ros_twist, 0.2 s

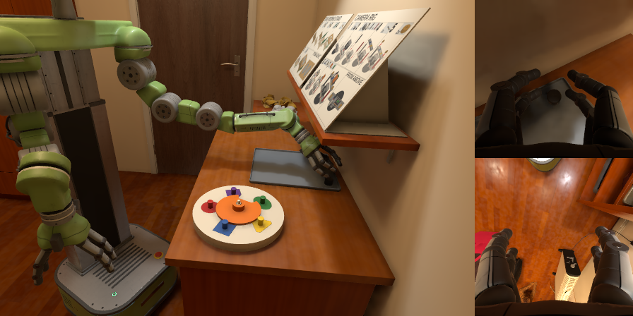R 417 -321 26, 0 0 -100, 70 71 0, 126, tips 18 -74 147, 18 74 147, -18 74 147, -18 -74 147. L 821 422 70, 82 -8 -56, -10 -100 0, 42, tips 18 29 147, 18 -29 147, -18 -29 147, -18 28 147. Base. Camera 946 -510 551, -44 77 -46, 86 51 3

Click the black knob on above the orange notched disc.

right_twist: {linear: {x: 0.000, y: 0.000, z: 0.000}, angular: {x: 0.00, y: 0.00, z: 0.00}}
right_gripper: {position: 0.126}
right_thumb: {thumb_x: 0.000, thumb_y: 0.000, thumb_z: 0.000}
right_index: {index_x: 0.000, index_y: 0.000, index_z: 0.000}
right_middle: {middle_x: 0.000, middle_y: 0.000, middle_z: 0.000}
right_ring: {ring_x: 0.000, ring_y: 0.000, ring_z: 0.000}
left_twist: {linear: {x: 0.003, y: 0.002, z: -0.025}, angular: {x: 0.00, y: 0.00, z: 0.00}}
left_gripper: {position: 0.042}
left_thumb: {thumb_x: 0.000, thumb_y: 0.000, thumb_z: 0.000}
left_index: {index_x: 0.000, index_y: 0.000, index_z: 0.000}
left_middle: {middle_x: 0.000, middle_y: 0.000, middle_z: 0.000}
left_ring: {ring_x: 0.000, ring_y: 0.000, ring_z: 0.000}
cmd_vel: {linear: {x: 0.000, y: 0.000}, angular: {z: 0.00}}
